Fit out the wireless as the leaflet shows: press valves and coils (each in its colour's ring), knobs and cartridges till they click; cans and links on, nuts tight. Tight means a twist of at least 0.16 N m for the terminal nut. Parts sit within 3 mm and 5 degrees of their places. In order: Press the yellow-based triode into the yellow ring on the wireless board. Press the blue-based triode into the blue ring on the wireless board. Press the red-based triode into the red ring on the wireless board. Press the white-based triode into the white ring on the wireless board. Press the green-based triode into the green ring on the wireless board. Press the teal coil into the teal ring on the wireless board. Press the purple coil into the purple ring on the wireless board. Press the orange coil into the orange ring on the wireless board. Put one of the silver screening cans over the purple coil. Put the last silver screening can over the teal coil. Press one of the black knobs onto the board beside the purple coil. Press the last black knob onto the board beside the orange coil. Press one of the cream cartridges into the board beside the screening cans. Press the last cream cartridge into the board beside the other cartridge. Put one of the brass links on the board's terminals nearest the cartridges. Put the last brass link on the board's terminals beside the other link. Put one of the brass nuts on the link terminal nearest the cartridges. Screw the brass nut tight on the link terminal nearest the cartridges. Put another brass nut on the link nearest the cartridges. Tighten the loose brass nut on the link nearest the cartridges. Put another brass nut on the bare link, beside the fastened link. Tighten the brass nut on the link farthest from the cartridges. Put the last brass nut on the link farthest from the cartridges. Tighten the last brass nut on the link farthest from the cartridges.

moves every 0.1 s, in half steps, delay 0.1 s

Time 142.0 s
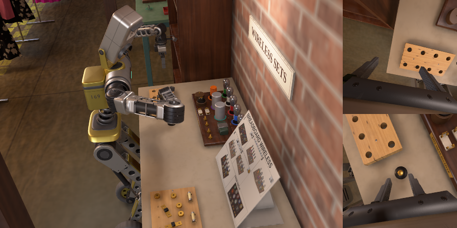C536 R473794649504591541600500491046e482724558 L464764747500600500509500400110e402727779

R505530509
R504546516
R502552521
R500542518
R501526511
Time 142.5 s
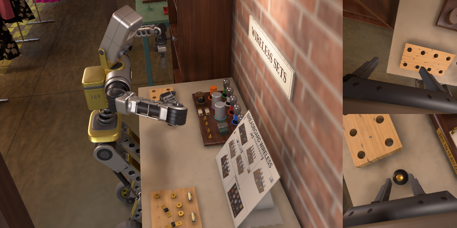C536 R473805653503591540600500492046e485732563 L464764747500600500509500400110e402727779

R500512504
hold
R500500500
R500500500500500500472
hold
hold
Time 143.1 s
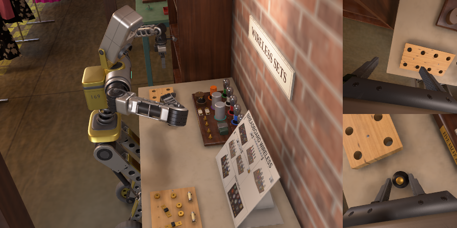C536 R473806654503591541600500492029e485733564 L464764747500600500509500400110e402727779

hold
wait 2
R501486502
R506470506e504474503
R519456524500506500500e510464519
R536450547501516502500
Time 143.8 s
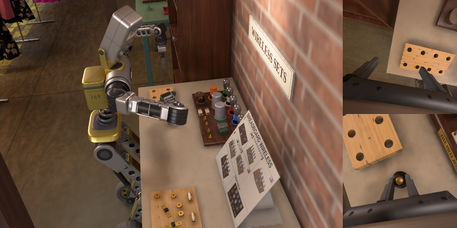C536 R475800656504591541599500490029e486728566 L464764747500600500509500400110e402727779

R551458563498524501500
R560468570500528500500
R562472574502530499500
R562474576502532499500
R561474577500532500500
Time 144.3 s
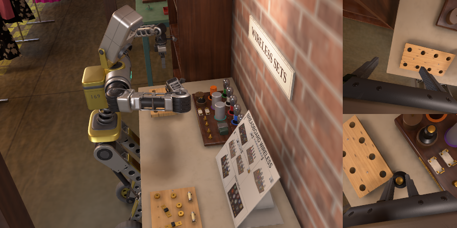C536 R491791675514591538593501464029e491725584 L464764747500600500509500400110e402727779

R561474576500530500500
R562472574501530497500
R562472574501530497500
R562474574499530498500
R561480572500530500500
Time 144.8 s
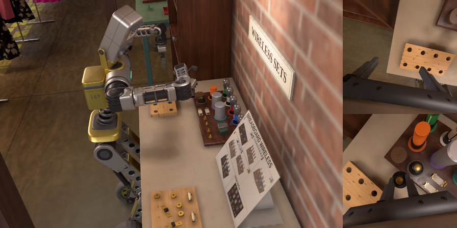C536 R508784696524592532579501439029e490723607 L464764747500600500509500400110e402727779

R549502558502522499500
R533524541501512497500
R520530521
R508526507
R502514499
